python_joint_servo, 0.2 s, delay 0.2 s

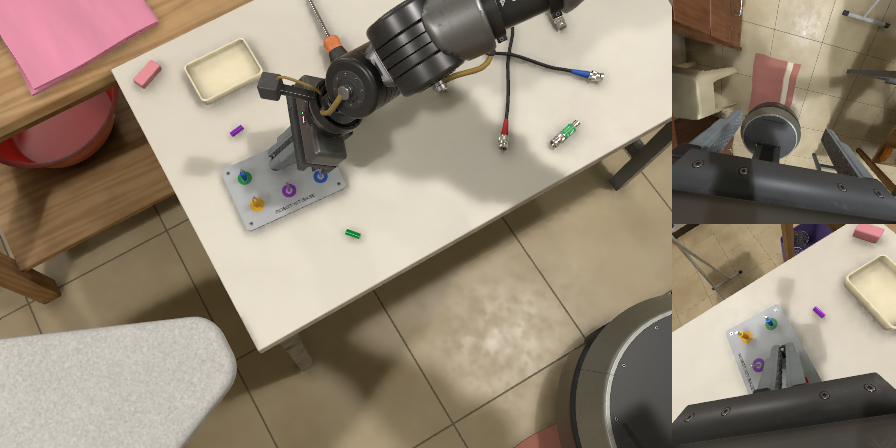R joints -48 115 19 75 -32 6 124, 581 -714 851, 54 -20 -82, -35 -94 0, 7. L joints 133 -9 -132 87 -42 44 -171, 528 -3 947, 0 0 -100, 0 -100 0, 110. Torso joints 592. Camera 674 -353 1671, -13 -28 -95, -87 49 -2
right.servo_j([-0.840, 1.999, 0.340, 1.316, -0.556, 0.097, 2.157])
right.gripper.move(0.007)
left.servo_j([2.316, -0.151, -2.310, 1.520, -0.726, 0.774, -2.984])
left.gripper.move(0.110)
torso.move(0.592)

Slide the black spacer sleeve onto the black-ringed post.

right.servo_j([-0.855, 1.998, 0.343, 1.316, -0.544, 0.092, 2.160])
right.gripper.move(0.000)
left.servo_j([2.315, -0.152, -2.310, 1.518, -0.726, 0.775, -2.984])
